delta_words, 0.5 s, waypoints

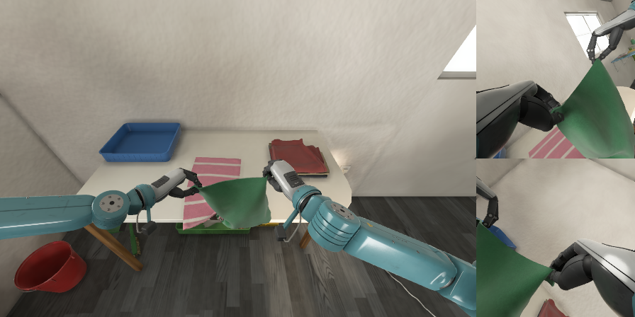R 89 391 351, -22 76 62, -26 -65 71, 0, tips 15 47 121, 21 55 126, 6 54 124. L -130 443 348, 51 80 32, -37 54 -75, 0, tips 17 -45 122, 22 -54 125, 6 -52 124. Base. Head 0 42. Camera 711, 0 67 74, 100 0 0

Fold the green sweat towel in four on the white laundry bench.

R right 30 down 23 near 3 tipnear 4 cw 7 tipright 1t506529482i498475486m499490494 L right 18 up 8 near 1 tipaway 5 ccw 17 tipleft 9t503469482i497524487m500510495 B500500500
